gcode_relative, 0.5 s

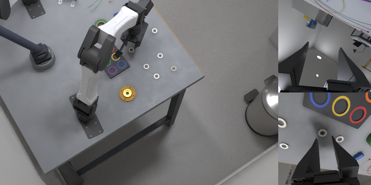R 349 -124 38, 4 10 -99, -68 73 4, 35. L 280 324 109, 93 -29 -22, 22 93 -30, 75. Camera 34 -789 1574, 16 29 -95, 89 -45 1

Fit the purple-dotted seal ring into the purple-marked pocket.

T1 G91 G1 X1.6 Y6.3 Z-6.9 A-4.6 B-1.4 C5.3 S35.0
